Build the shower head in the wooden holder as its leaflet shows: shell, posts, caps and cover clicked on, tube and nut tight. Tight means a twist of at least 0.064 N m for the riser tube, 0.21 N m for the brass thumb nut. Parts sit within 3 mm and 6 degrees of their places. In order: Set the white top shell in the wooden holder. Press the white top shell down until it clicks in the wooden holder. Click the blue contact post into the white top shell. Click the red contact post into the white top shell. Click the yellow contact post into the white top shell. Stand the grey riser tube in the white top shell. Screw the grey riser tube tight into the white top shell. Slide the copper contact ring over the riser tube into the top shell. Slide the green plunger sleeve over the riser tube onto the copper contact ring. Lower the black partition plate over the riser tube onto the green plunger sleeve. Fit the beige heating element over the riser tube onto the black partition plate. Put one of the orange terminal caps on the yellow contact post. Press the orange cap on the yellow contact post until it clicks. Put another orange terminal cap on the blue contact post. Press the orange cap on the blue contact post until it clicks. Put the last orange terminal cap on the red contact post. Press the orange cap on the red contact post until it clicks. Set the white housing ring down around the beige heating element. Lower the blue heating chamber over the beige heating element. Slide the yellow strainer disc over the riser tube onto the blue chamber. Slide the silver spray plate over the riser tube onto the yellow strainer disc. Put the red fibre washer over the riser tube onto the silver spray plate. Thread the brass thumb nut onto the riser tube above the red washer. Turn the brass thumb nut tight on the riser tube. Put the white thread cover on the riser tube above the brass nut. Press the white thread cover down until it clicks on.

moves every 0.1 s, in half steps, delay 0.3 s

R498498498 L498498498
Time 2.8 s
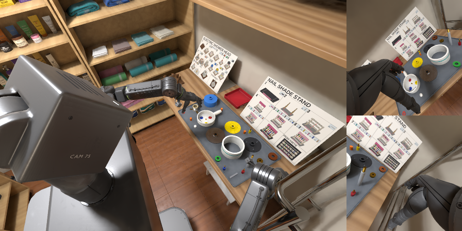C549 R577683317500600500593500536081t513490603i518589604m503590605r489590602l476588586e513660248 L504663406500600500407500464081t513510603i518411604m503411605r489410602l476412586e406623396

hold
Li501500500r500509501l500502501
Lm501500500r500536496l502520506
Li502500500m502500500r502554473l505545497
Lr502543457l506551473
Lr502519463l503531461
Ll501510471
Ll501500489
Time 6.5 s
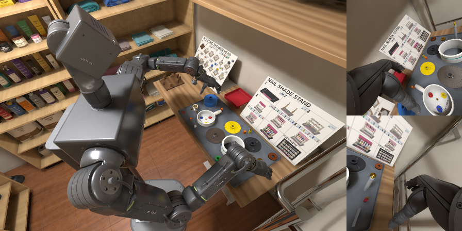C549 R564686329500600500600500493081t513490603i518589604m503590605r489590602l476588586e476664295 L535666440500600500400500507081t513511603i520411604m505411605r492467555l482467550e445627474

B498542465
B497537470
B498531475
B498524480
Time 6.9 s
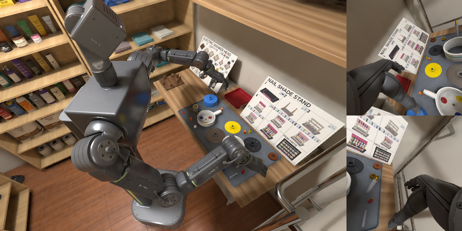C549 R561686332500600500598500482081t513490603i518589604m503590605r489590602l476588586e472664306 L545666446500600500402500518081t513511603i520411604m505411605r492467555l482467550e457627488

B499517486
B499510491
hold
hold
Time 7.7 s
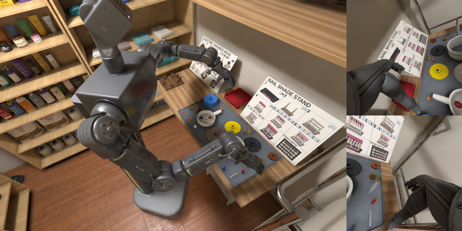C549 R559686335500600500596500473081t513490603i518589604m503590605r489590602l476588586e467664318 L554666450500600500404500528081t513511603i520411604m505411605r492467555l482467550e471627500

hold
hold
R494498497e498502510 Li500501500
R481500493e477518553 Lt500494501i500509501m500506500
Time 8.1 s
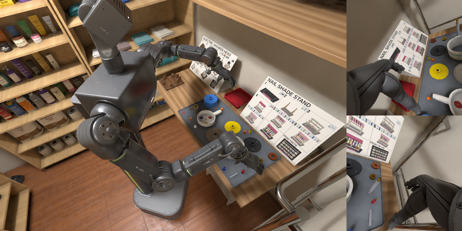C549 R560686336500600500596500473081t513490603i518589604m503590605r489590602l476588586e468664318 L554666451500600500404500527081t513511603i520411604m505411605r492467555l482467550e470627500

R462504484e456530572 Lt500489501i500514501m500512500
R434512471e431538578 Lt500489501i500514500m500512500
R409518459e412538567 Lt500488500i500512500m500512500
R391520448e401536551 Lt500488500i500512500m500512500
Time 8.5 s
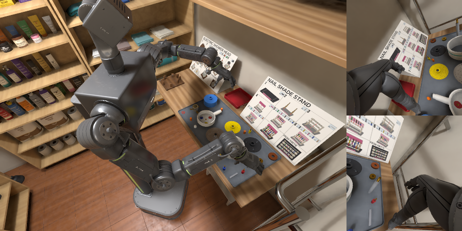C549 R559686335500600500596500473081t513490603i518589604m503590605r489590602l476588586e467665321 L554666450500600500404500527081t513509604i520414605m505412605r492467555l482467550e470627500

R382522442e394532530 Lt500488500i500512500m500512500
R378522440e389528500 Lt500488500i500511500m500512500
R378522442e385520459 Lt500489500i500505500m500511500
R377520444e380512418 Lt500492500i500504500m500505500
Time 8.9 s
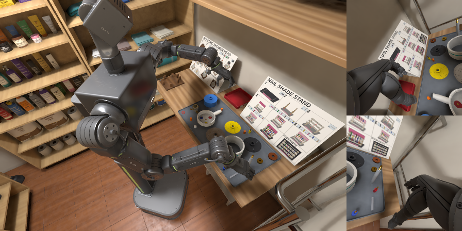C549 R546689330501600501596499473081t513490603i518589604m503590605r489590602l476588586e453671332 L554666451500600500404500527052t513494605i520432605m505428605r492467555l482467550e470627500

R379520446e374498387 Lt500497500m500504500
R383520449e376484387 Lt500499500
R392518452e384476416 Lt501490498i499506499m500506498r500499499l500500499
R413514462e407476449 Lt500499500i500499500m500501500r500499500l500499500
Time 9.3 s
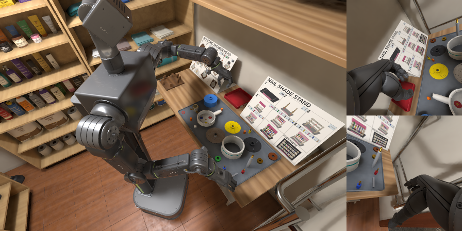C549 R524693319501600500596499472081t513490603i518589604m503590605r489590602l476588586e428675323 L554666451500600500404500527026t513480605i520442605m505441605r492467555l482467550e470627500

R435510473 Li500498500m500499500l500500501
R462506484 Lr500500501l500500501
hold
hold
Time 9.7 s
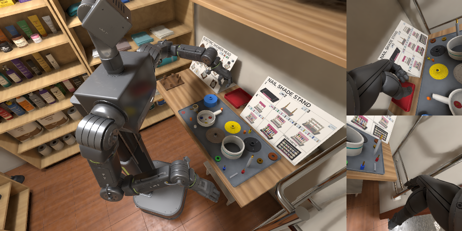C549 R507696312501600500596499473081t513490603i518589604m503590605r489590602l476588586e411671312 L554666450500600500404500527019t513476604i519445605m505445605r492466555l482467550e471627500

hold
Ll500500499
hold
hold
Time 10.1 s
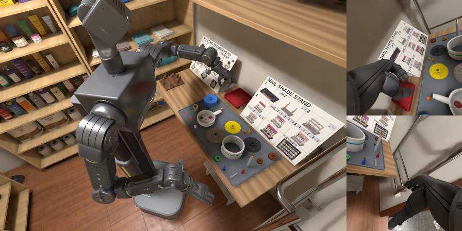C549 R504696310500600500596500473081t513490603i518589604m503590605r489590602l476588586e409671311 L554666451500600500404500527023t513479605i520443605m505443605r492466556l482467551e471627500

R496500499
R494500499 L494496497
hold
hold
L496498499
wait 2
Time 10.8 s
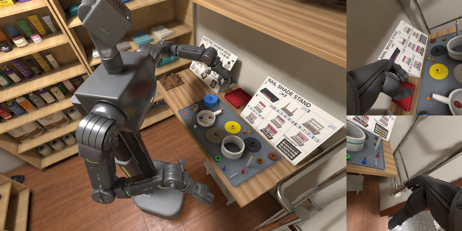C549 R504696310500600500596500473081t513490603i518589604m503590605r489590602l476588586e409671311 L554666450500600500404500527024t513479605i520443605m505443605r492466556l482467550e470627500

L494502497500502500500
L483518495502508502500e487520494
L459544487501520504500e466546484
L433572477501534506500e440578468
L411592463501546504500e415600452
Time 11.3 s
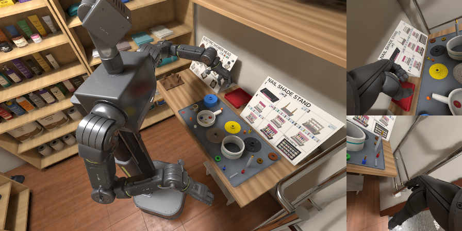C549 R504696310500600500596500473081t513490603i518589604m503590605r489590602l476588586e409671311 L554666450500600500404500528024t513479605i520443605m505443605r492466556l482467550e470627500

L396598451500552502500e401606433
L397590445498552498500e399598425
L412572445497546495500e409580425
L434550455497534495500e431556438
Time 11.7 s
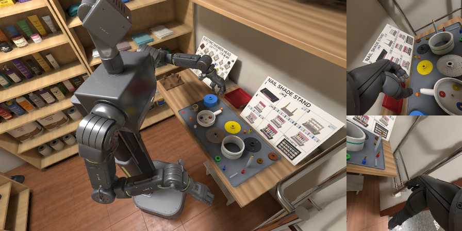C549 R504696310500600500596500473081t513490603i518589604m503590605r489590602l476588586e409671311 L543679447497600501412497547024t513479605i520442605m505443605r492466556l482467550e462638496

L460528471499520496500e460532461
Le482512483
L493502495500504500500
hold
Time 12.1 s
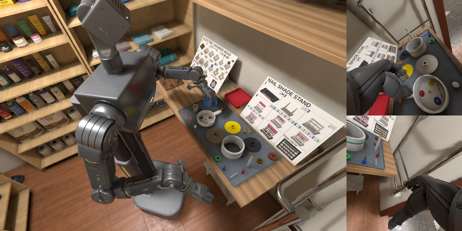C549 R504696310500600500596500473081t513490603i518589604m503590605r489590602l476588586e409671311 L528691438500600500426500567024t513479605i520442605m505443605r492466556l482467550e445653483

hold
hold
hold
L500500500
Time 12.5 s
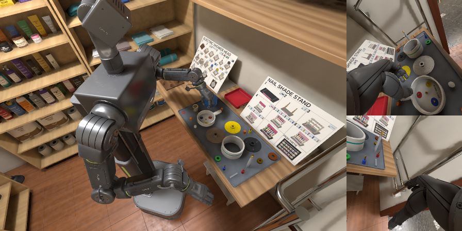C549 R504696310500600500596500473081t513490603i518589604m503590605r489590602l476588586e409671311 L528691437500600500427500569024t513479605i520442605m505443605r492466556l482467550e444653482

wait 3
L507486493504500503500
L517482482507500507500e548494516
L536506463512500514500e591494517
L551546449517500519500e622496509
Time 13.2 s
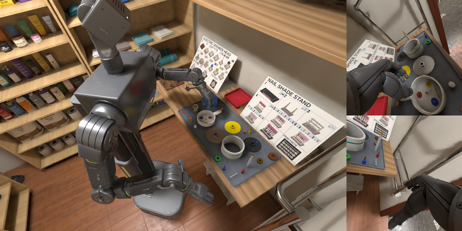C549 R504696310500600500596500473081t513490603i518589604m503590605r489590602l476588586e409671311 L528691437500600500427500569024t513479605i520442605m505443605r492466556l482467550e445653482

L552582452519500519500e614512486
L545598461518500517500
L529590472
L513568484505500505500
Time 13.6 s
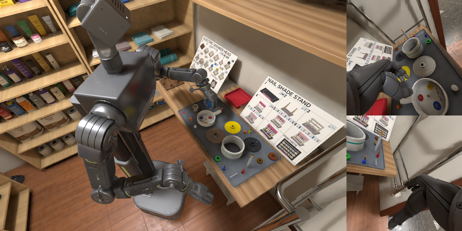C549 R504696310500600500596500473081t513490603i518589604m503590605r489590602l476588586e409671311 L533693433493600506428491569024t513479605i520442605m505443605r492466556l482467550e457653484

L501540492
R496498499
L498506498
hold
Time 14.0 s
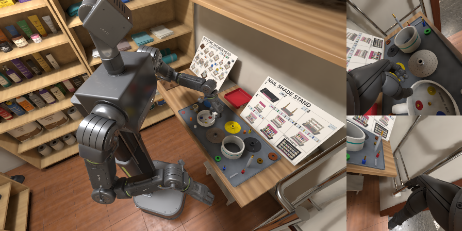C549 R504696310500600500596500473081t513490603i518589604m503590605r489590602l476588586e409671311 L539708428485598514429480567024t513479605i520442605m505443605r492466556l482467550e468657479

hold
hold
hold
L498516500
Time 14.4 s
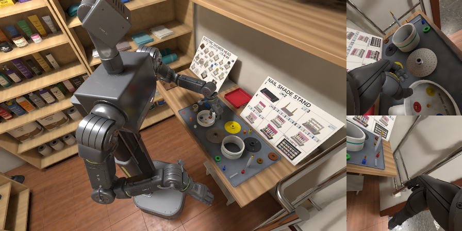C549 R504696310500600500596500473081t513490603i518589604m503590605r489590602l476588586e409671311 L539710427485598514429479567024t513479605i520442605m505443605r492466556l482467550e468658478

L498534498
L498548498
L498550498
L498544500
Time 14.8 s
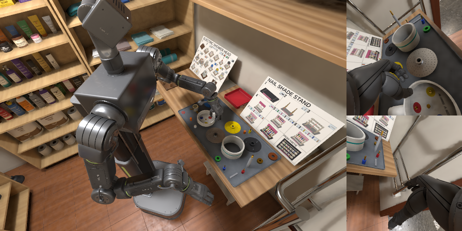C549 R504696310500600500596500473081t513490603i518589604m503590605r489590602l476588586e409671311 L539711427485598514429479567024t513479605i520442605m505443605r492466556l482467550e468658478

L498532500
L496518499
L496508499
hold
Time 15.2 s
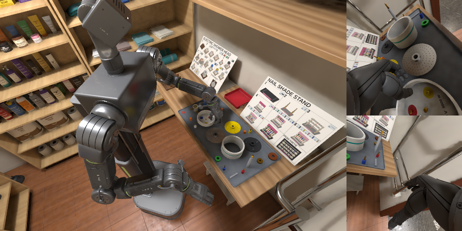C549 R504696310500600500596500473081t513490603i518589604m503590605r489590602l476588586e409671311 L539720427485598514429479567024t513479605i520442605m505443605r492466556l482467550e467660475

Lt500497500i500502500m500502500
Lt500494500i500504500m500505500
Li500504500
Lt500495500i500505500m500505500
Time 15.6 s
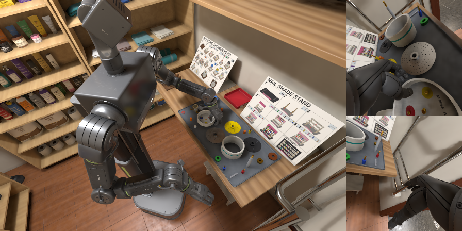C549 R504696310500600500596500473081t513490603i518589604m503590605r489590602l476588586e409671311 L539721427485598514429479567024t513479605i520443605m505443605r492466556l482467550e467661474

Lt500495500i500505500m500505500
Lt500495500i500505500m500505500
Lt500495500i500505500m500505500
Lt500495500i500505500m500505500
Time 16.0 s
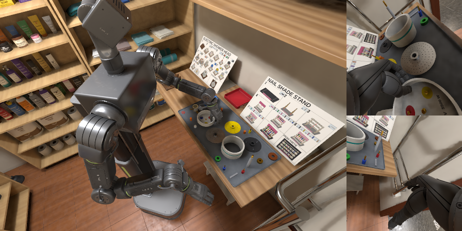C549 R504696310500600500596500473081t513490603i518589604m503590605r489590602l476588586e409671311 L539721427485598514429479567010t513472605i520449605m505450605r492466556l482467550e467661474

Li500505500m500505500
Lt500500499i500505500m500501500
Lt502483493i499506497m499507496r500500499
Lt504469483i497513493m499514491r500500497l501500498
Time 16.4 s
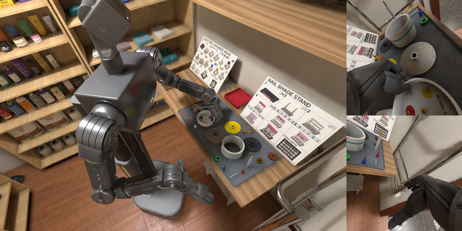C549 R504696310500600500596500473081t513490603i518589604m503590605r489590602l476588586e409671311 L539721427485598514429479567001t513468605i520454606m505454606r492466556l482467550e467661474

Lt506460474i495517489m498519487
Ll501500498
Li494516491r500500498l501500498
Lt507463475r500500498
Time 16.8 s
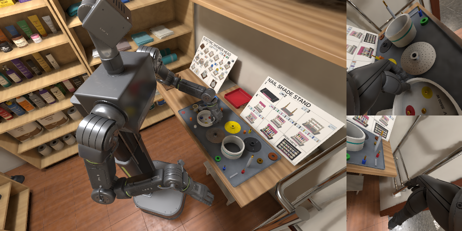C549 R504696310500600500596500473081t513490603i518589604m503590605r489590602l476588586e409671311 L539721427485598514429480567000t512466604i521457604m504456605r492466553l482467548e467661474

Lr500500498l500500498
hold
Lm498520487r500500498l500500498
L498490500
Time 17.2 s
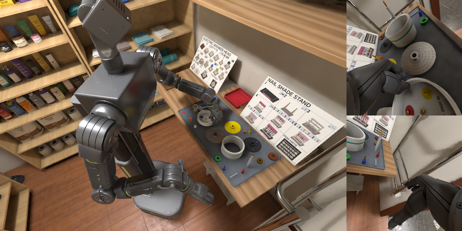C549 R504696310500600500596500473081t513490603i518589604m503590605r489590602l476588586e409671311 L539721427485598514429480567000t513465604i520457604m505455605r492466551l483467546e467661474

L497474504
L499454518m498520486r500499498l500499499
L499436542
L501428571
L499432597500498500500
